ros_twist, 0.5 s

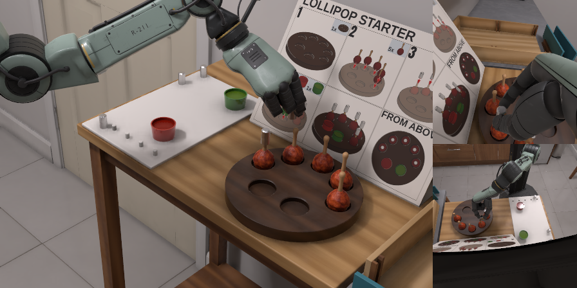R 487 -635 980, 39 -26 -88, -57 -82 -1, 2, tips 20 42 149, 21 74 150, 8 53 81, -13 50 71. Camera -548 -942 1602, 76 34 -56, 42 -91 2

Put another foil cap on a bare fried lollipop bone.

twist: {linear: {x: -0.015, y: -0.026, z: -0.013}, angular: {x: 0.01, y: 0.01, z: -0.03}}
gripper: {position: 0.000}
thumb: {thumb_x: 0.000, thumb_y: 0.000, thumb_z: 0.000}
index: {index_x: 0.000, index_y: 0.000, index_z: 0.000}
middle: {middle_x: 0.000, middle_y: 0.000, middle_z: 0.000}
ring: {ring_x: 0.000, ring_y: 0.000, ring_z: 0.000}
